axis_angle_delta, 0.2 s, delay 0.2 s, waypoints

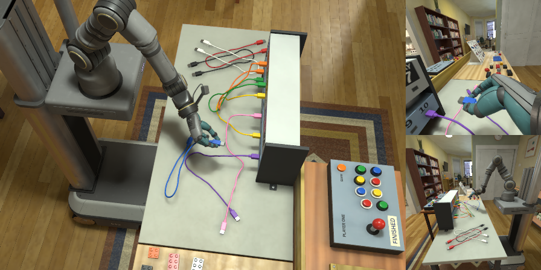R 459 -181 158, 78 -9 -62, -11 -99 0, 4, tips 13 28 104, 13 51 105, 6 38 52. Base. Camera 491 -824 1262, -6 51 -86, 99 12 0

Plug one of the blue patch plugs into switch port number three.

position: -2.4 9.7 2.4; rotation: -0.01 0.16 -0.99 8.7; gripper: 0.0; thumb: 0.1 1.1 -0.3; index: 0.2 -1.1 -0.3; middle: 0.0 0.0 0.0
base: 0.0 0.0 0.0
